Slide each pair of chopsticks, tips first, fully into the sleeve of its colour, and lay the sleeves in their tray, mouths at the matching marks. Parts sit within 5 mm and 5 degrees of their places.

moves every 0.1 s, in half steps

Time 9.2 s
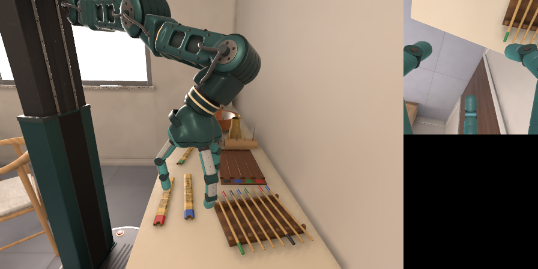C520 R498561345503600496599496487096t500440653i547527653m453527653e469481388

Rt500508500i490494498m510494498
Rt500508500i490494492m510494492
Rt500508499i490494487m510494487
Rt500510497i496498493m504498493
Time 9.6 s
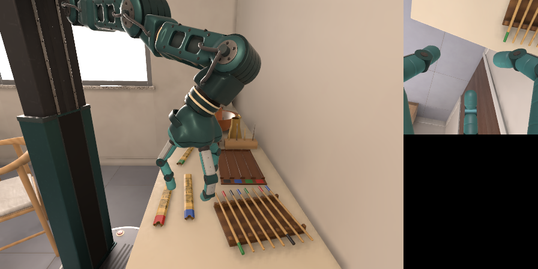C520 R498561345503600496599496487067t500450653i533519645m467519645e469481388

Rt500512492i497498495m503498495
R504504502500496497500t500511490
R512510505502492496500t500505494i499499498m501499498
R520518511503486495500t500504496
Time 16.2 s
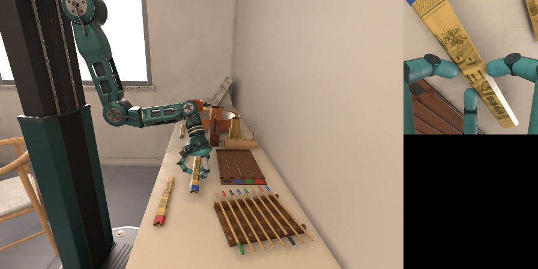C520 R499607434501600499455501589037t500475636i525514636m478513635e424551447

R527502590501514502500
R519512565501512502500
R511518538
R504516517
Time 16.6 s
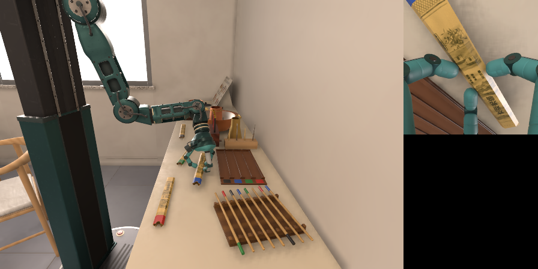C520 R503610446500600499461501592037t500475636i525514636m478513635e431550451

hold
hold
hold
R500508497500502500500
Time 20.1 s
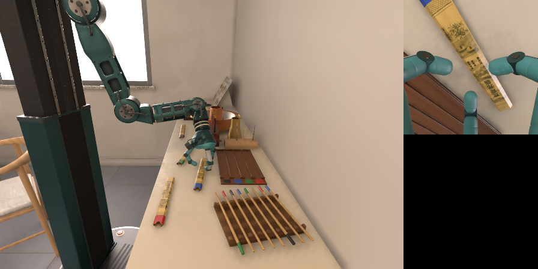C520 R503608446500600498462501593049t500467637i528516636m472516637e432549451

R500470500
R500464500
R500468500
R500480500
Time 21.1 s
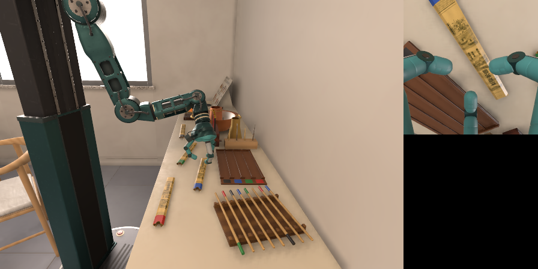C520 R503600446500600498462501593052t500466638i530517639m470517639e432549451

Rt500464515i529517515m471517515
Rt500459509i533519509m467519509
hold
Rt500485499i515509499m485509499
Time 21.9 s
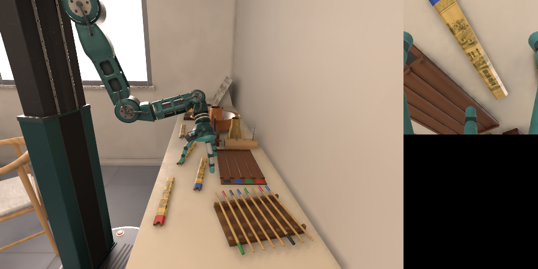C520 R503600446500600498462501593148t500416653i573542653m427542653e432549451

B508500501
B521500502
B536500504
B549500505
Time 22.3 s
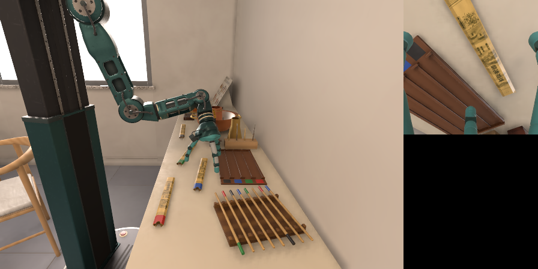C520 R509599445501600498462502592148t500416653i573542653m427542653e439549449

B558500506
B561500507
B560501507
B554501506
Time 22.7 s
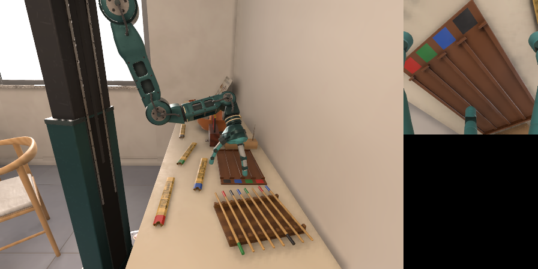C520 R535600442500600499460501592148t500416653i573542653m427542653e463549445

B544500504
B531500501
B516500501
hold
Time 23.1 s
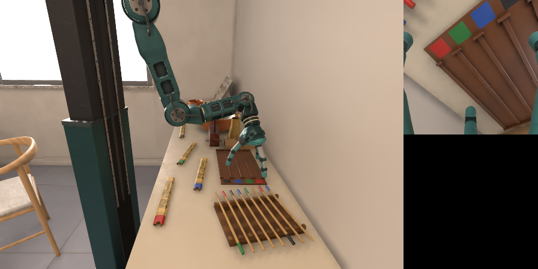C520 R550601440500600499459501591148t500416653i573542653m427542653e477549442

hold
hold
hold
hold
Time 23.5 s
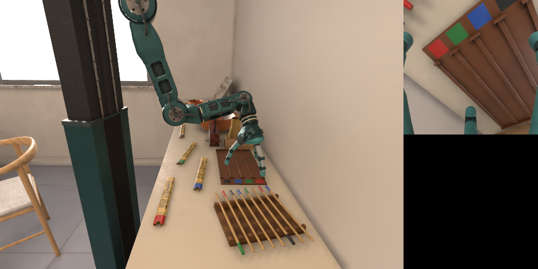C520 R548600440500600498459502591148t500416653i573542653m427542653e477549442

hold
hold
hold
R499496493500508500500t500501500i499499500m501499500
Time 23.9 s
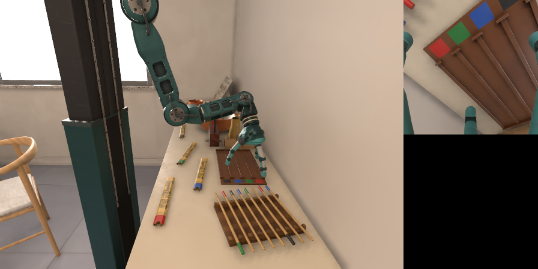C520 R548600440500600498459501591148t500416653i573542653m427542653e477549442

R504496483503516500500t500507500i494497500m506497500
R510496478503520500500t500512500i490494500m510494500
R509496477503522500500t500510499i491495499m509495499
R509494471503526500500t500508499i491495499m509495499
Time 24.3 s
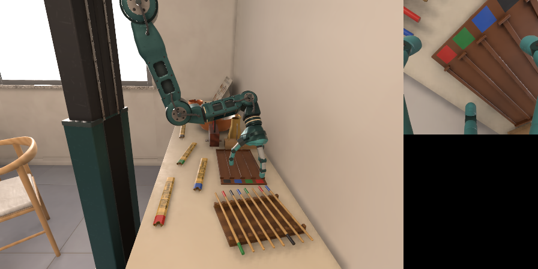C520 R550599436500600500472500596129t500427653i563536653m437536653e480548442

R508494467504532502500t500505500i491495500m510494500
R511492464504534502500t500505500i489494500m511494500
R511492464504536502500t500506500i489494500m511494500
R511492464504536502500t500507500i490494500m510494500
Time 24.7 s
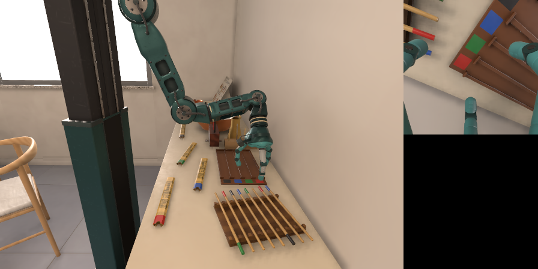C520 R552598429499600504495496600105t500434653i551529652m449529652e486546439

R511492461504536499500t500508500i490494500m511494500
R511492461504536499500t500508500i490494500m511494500
R510494462504534499500t500509500i490494500m510494500
R511494464504534499500t500509500i490494500m510494500
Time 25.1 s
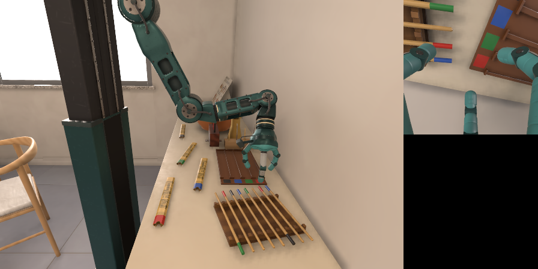C520 R554596421501600507521493597079t500445653i539522652m462522652e491544436

R511494464504536499500t500509500i490494500m510494500
R514496461503536497500t500511500i490494500m510494500
R514498461503536497500t500512500i489494500m510494500
R514498461505534496500t500512500i489494500m510494500
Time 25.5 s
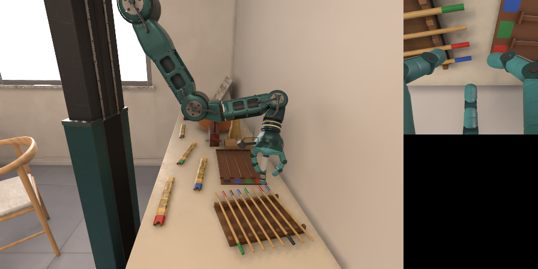C520 R557596413505599509546490588052t500458653i527515653m474515653e497541432

R514498461505536496500t500513500i489494500m510494500
R514500461503536495500t500513500i495497500m505497500
R516500460503536495500t500513500i496498500m504498500
R514502461502534496500t500503499i496498498m504498498
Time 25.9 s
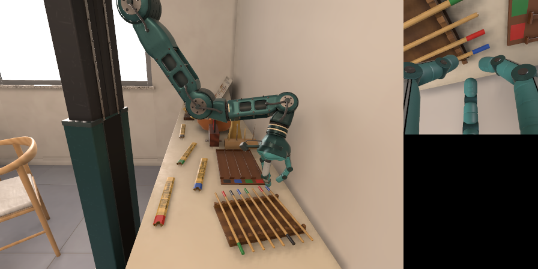C520 R560596405511599510566485573027t500475653i518510653m482510653e501538427

R514502461502534496500t500509496i485491493m515492493
R513504463505536496500t500505500i499500500m501500500
R511502464505536496500t500506499i495497498m505497498
R510502465503534497500t500497502i507504503m493504503
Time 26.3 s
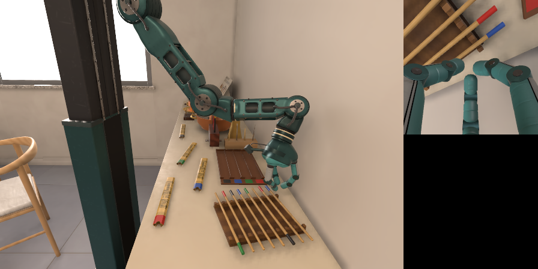C520 R563596397516598509582481553012t500482651i511506650m489506650e505534421

R508502467503534497500t500499501
R507502468503534497500
R505504472502532499500
R503508476502526499500
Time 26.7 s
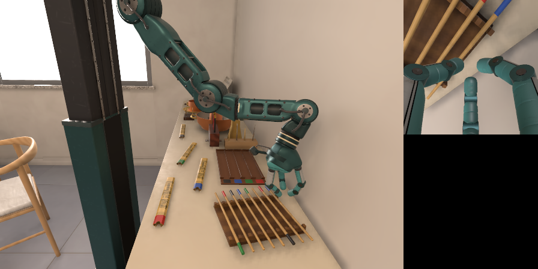C520 R564597390520598506593479532020t500481652i516509652m484509652e508530416

R504510483502518499500
R502514487502514499500
R503514492499510498500
R503510495
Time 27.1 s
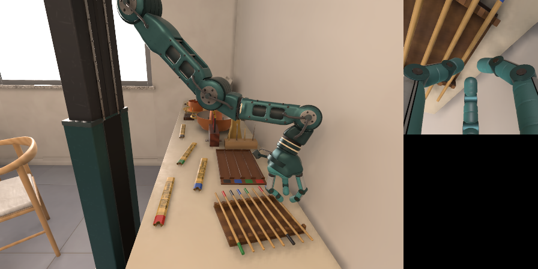C520 R565599387521598504595478521021t500481652i516509652m484509652e510527413

hold
R500500500
hold
R500502500
R500512500
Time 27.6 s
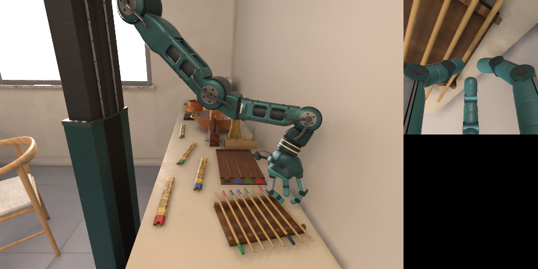C520 R565600387521598504595478521021t500481652i516509652m484509652e510527413

R503522500503500500500
R503526500
R504522499
R500520500
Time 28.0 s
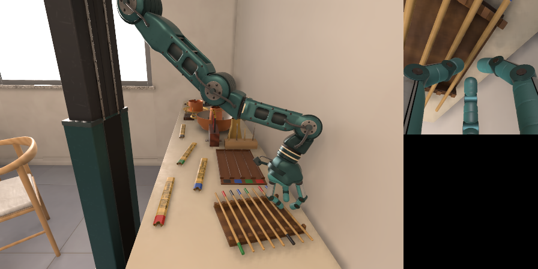C520 R566605387521598505595478520021t500481652i516509652m484509652e513524412

R500514500
hold
R500502500
hold
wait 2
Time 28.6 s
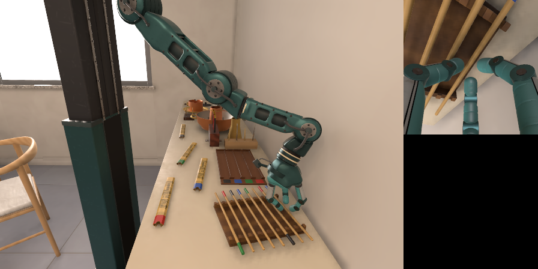C520 R566607387521598505595478520021t500481652i516509652m484509652e514522412

Rt500507501i495497501m505497501
Rt500512498
Rt500514496i494497500m506497500
Rt500513494i496498499m504497499
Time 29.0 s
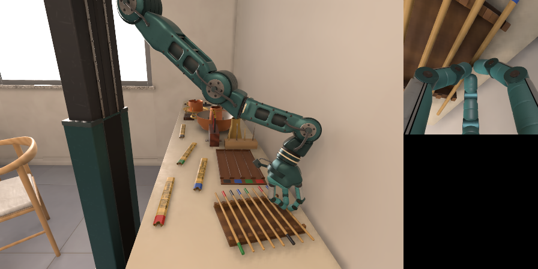C520 R566607387521598505595478520004t500494650i511506653m489506653e514522412

Rt500511495
Rt500512494i497498499m503498499
Rt500513494i495497499m505497499
Ri493496498m507496498
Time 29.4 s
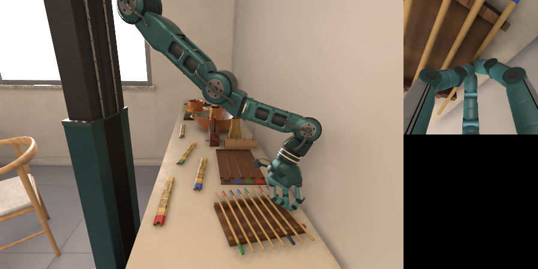C520 R566607387521598505595478520002t500497650i511506654m489506654e514522412

Ri491495496m509495496
Ri489494494m511494494
Ri490494494m510494494
hold
R500500500
R500490500
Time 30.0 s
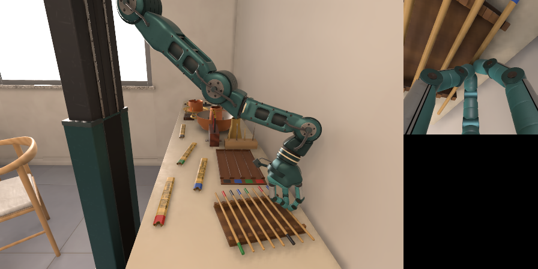C520 R566607387521598505595478520002t500497650i511506654m489506654e514523412

R500476497499502498500
R497462490498512494500
R493456480495522488500
R488466465493538480500
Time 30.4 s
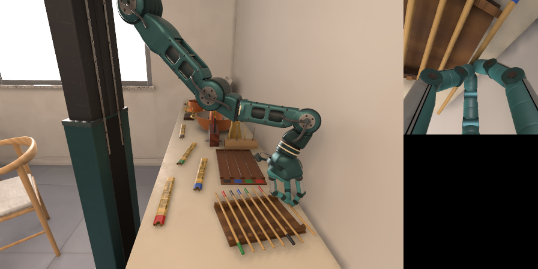C520 R566601385524597503596476515002t500497650i511506654m489506654e508529413

R485480455491550474500
R478488450493558474500
R471490451498560476500
R462490453502560477500
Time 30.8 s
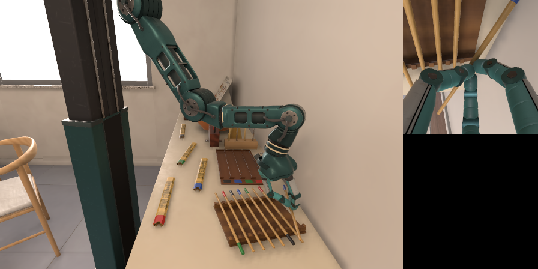C520 R561596374540590484588458478002t500497650i511506654m489506654e497537413

R457488456503560479500
R454488458504560480500
R449488459508562482500
R443490462511562482500
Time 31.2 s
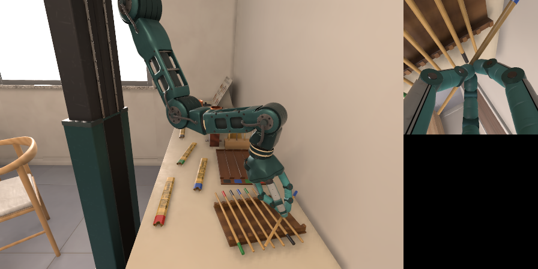C520 R552593365542585469563448442002t500497650i511506654m489506654e486542412

R440490464513562484500
R436492468514560485500
R431492469515560487500
R428494472516562488500
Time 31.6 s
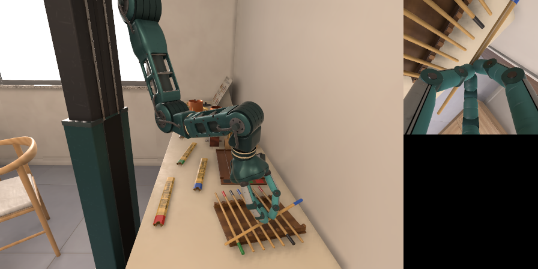C520 R538591358535585460525450417002t500497650i511506654m489506654e477546413

R424494473518562490500
R418496475518560490500
R412498478518560490500
R408500479519562492500
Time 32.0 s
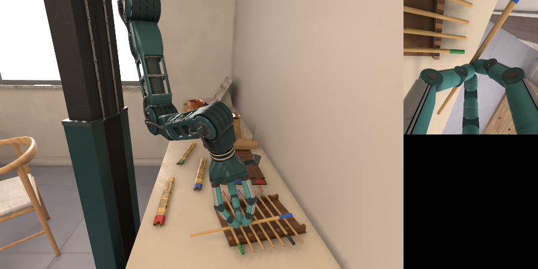C520 R521591353523588458483462409002t500497650i511506654m489506654e469548414

R404498480519562492500
R401500482519560492500
R396502486519560494500
R393502489519562494500
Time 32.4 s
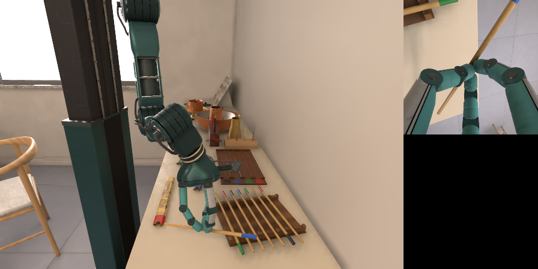C520 R499591349511593464442476422002t500497650i511506654m489506654e461550416

R390504492519562494500
R388506496520562496500
R387508500519562497500
R386510505519560497500
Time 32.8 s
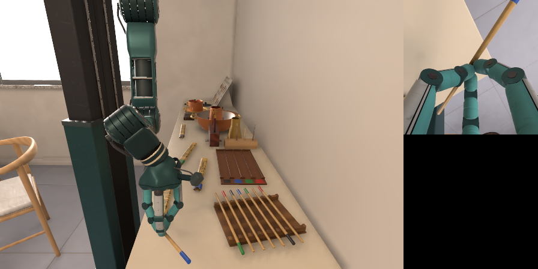C520 R476592349501597475413488453002t500497650i511506654m489506654e455551419

R387510510519560497500
R390512513520560496500
R395514516520562496500
R401514514517562498500
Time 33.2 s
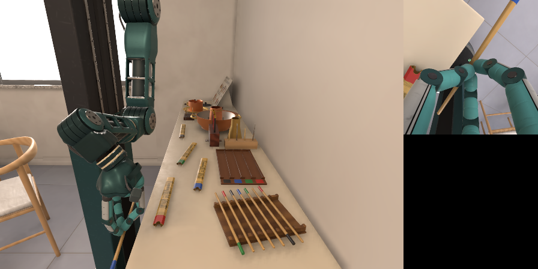C520 R452595352497599490400496494002t500497650i511506654m489506654e450551420

R406516507513562497500
R412516496507564496500
R419514488503564497500
R422512483500562500500
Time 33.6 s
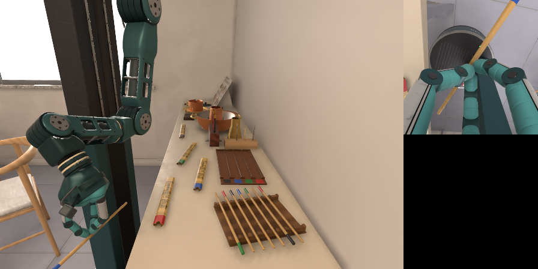C520 R434598352498600498408499539002t500497650i511506654m489506654e446550419

R426512482497558500500
R442510484497548500500
R458508488497536500500
R478504493498520501500
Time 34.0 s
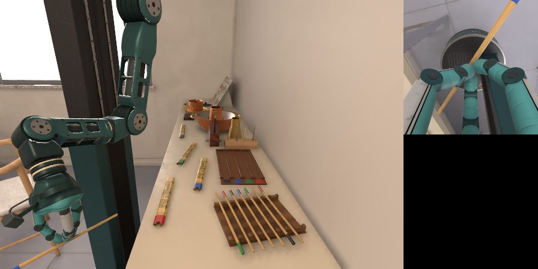C520 R421600349498600498427500568002t500497650i511506654m489506654e443550419

hold
hold
hold
hold
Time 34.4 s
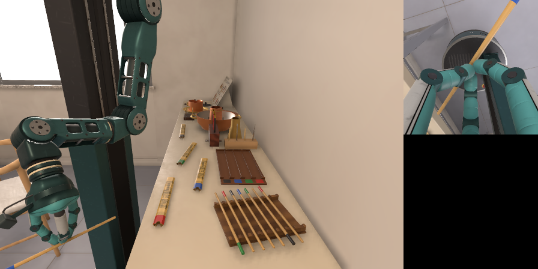C520 R420600349498600498429500571002t500497650i511506654m489506654e443550419

B499500501
B493500509
B482500525
B470499543
